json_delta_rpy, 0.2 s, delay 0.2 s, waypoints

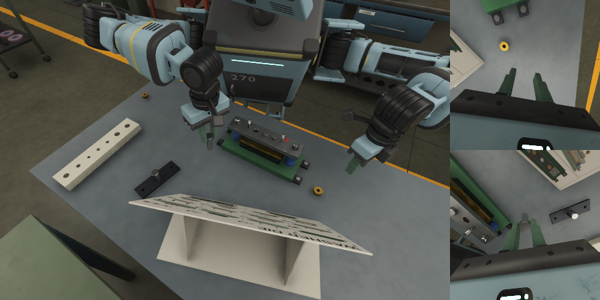R 457 -92 173, 1 -1 -100, 74 -67 1, 23. L 446 319 131, 0 0 -100, -67 74 0, 37. Base. Camera 855 52 650, -59 -15 -79, -22 98 -2

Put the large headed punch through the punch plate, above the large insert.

{"right": {"position": {"x": -63.9, "y": 73.8, "z": 7.3}, "rotation": {"roll": 0.3, "pitch": 0.5, "yaw": 0.5}, "grip": 0.00}, "left": {"position": {"x": -0.1, "y": 0.3, "z": 0.0}}, "base": {"forward": -0.3, "left": 0.4, "turn_left": 0.0}}
